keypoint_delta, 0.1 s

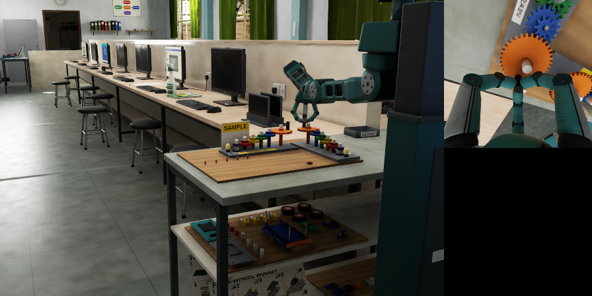R 357 364 1929, -3 100 1, -94 -2 -33, 10, tips 0 -12 135, 12 7 136, -12 7 136. Base. Camera 1241, 0 24 97, 100 0 0

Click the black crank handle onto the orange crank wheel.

R500500500490500496509501503t500509494i486492488m516491486 B500500500
